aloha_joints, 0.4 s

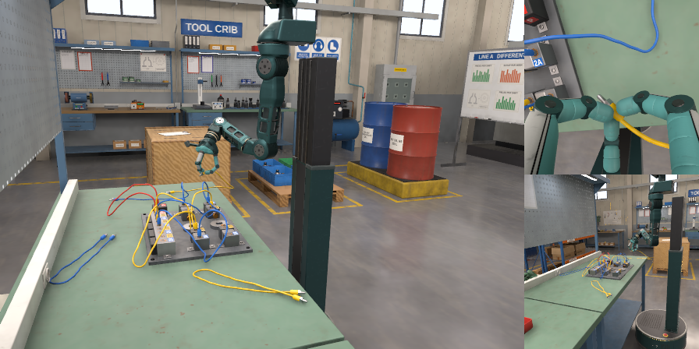R joints 50 -2 116 61 -109 105, 352 -119 985, 22 19 -96, -63 -72 -29, 8, tips 0 -7 131, 13 8 136, -13 7 137. Torso joints 816. Base. Camera 570 1611 1414, -27 -93 -24, -96 27 2
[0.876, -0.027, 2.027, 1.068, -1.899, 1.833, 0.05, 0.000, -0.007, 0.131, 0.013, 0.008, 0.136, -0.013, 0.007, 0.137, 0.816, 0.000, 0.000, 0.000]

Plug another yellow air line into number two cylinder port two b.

[0.393, 0.049, 2.330, 0.816, -1.945, 2.278, 0.00, 0.000, -0.007, 0.132, 0.002, 0.002, 0.128, -0.002, 0.000, 0.128, 0.816, 0.000, 0.000, 0.000]
